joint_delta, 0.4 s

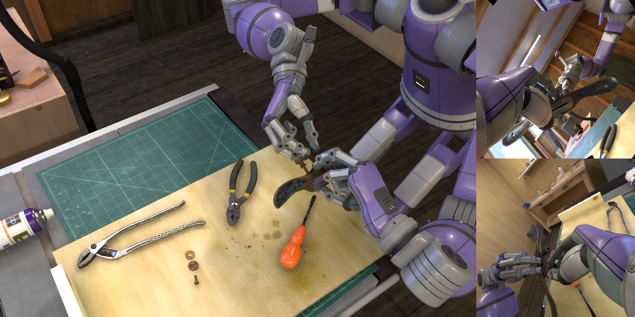R joints 106 35 -68 120 48 -48 122, 509 103 1065, -4 93 -36, 99 -1 -14, 7, tips 14 35 124, 24 57 126, 6 57 125, -10 42 56. L joints 69 24 9 87 116 -94 -72, 521 164 1052, 25 -84 -49, 26 54 -80, 24, tips 14 -29 124, 23 -66 125, 5 -71 125, -10 -43 55. Torso joints 357. Camera 892 459 1618, -37 -55 -75, -84 55 1

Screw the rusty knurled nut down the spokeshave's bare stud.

R523478512486571419551493t502513495i499492497m500495498r500500501 L500500501501500501501485t502477492i499508498m501516493r500501501
